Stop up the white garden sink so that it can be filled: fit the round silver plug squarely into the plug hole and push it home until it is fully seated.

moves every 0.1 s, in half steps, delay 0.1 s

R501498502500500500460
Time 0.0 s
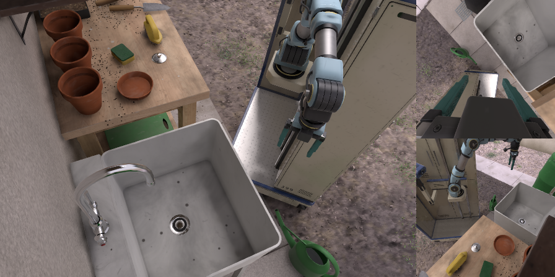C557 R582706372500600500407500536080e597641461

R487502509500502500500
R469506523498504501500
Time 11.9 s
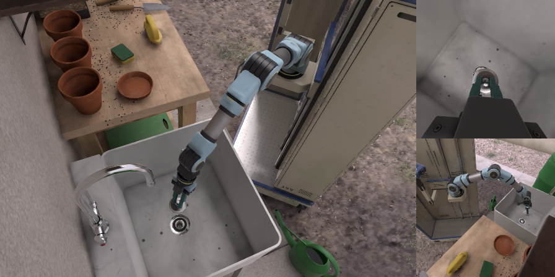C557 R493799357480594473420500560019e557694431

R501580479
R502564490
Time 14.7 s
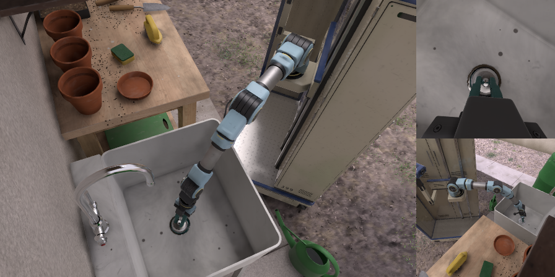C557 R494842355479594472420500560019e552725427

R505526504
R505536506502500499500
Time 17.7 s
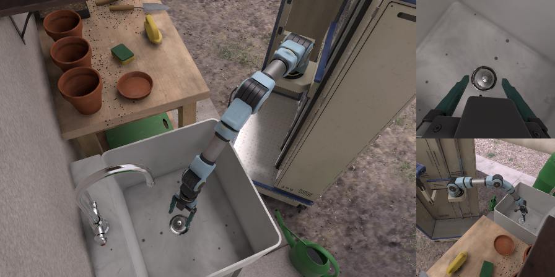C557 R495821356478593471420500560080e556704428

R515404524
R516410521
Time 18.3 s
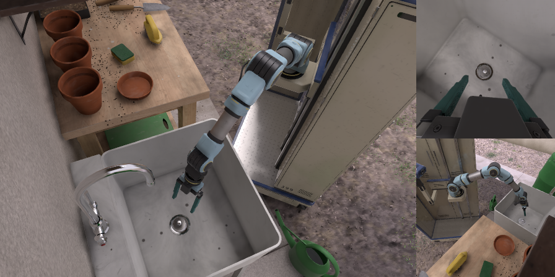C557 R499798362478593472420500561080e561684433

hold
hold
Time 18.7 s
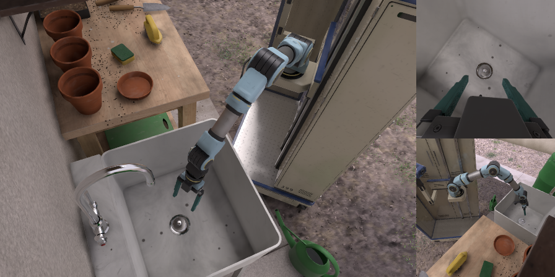C557 R500796362478593472420500561080e562682434

hold
hold
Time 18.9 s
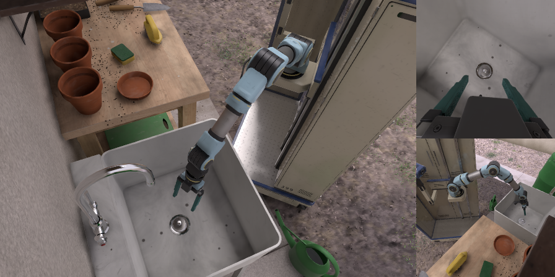C557 R500796362478593472420500561080e562682434

hold
hold
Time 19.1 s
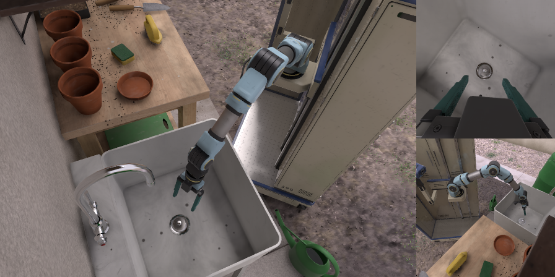C557 R500796362478593472420500561080e562682434

hold
hold
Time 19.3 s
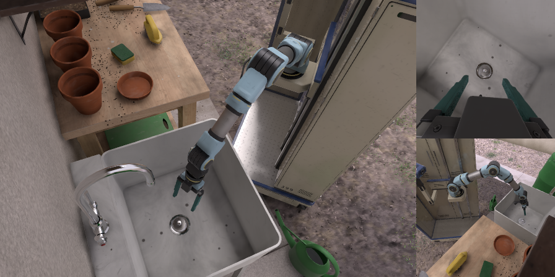C557 R500796362478593472420500561080e562682434

done
